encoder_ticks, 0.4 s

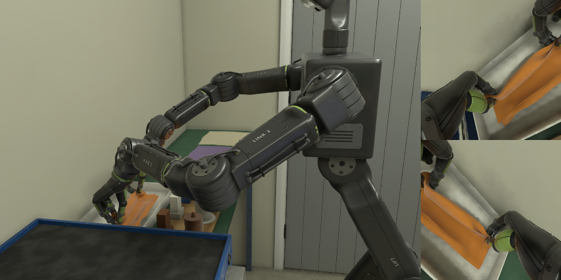R joints 83 13 -106 68 60 -49 58, 609 -16 39, -7 -2 -100, 97 23 -7, 1, tips 14 43 124, 22 60 125, 6 58 127, -10 43 56, -22 42 51. L joints 58 33 -64 81 44 -68 41, 591 179 37, -13 0 -99, -99 5 13, 0, tips 14 -41 124, 25 -51 126, 7 -49 125, -10 -43 56, -22 -42 51. Torso joints 479. Base. Camera 150 1059 532, 19 -94 -28, -98 -19 -2
2987,2195,839,2822,2736,1491,2707,1,14,43,124,22,60,125,6,58,127,-10,43,56,-22,42,51,2704,2426,1317,2966,2549,1273,2519,0,14,-41,124,25,-51,126,7,-49,125,-10,-43,56,-22,-42,51,479,0,0,2048

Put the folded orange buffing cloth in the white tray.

2979,2187,840,2801,2740,1499,2694,0,21,78,102,20,42,118,5,36,114,-11,43,56,-21,41,51,2705,2418,1315,2949,2549,1275,2512,0,21,-77,103,18,-30,115,4,-31,113,-10,-43,56,-22,-42,50,479,0,0,2048
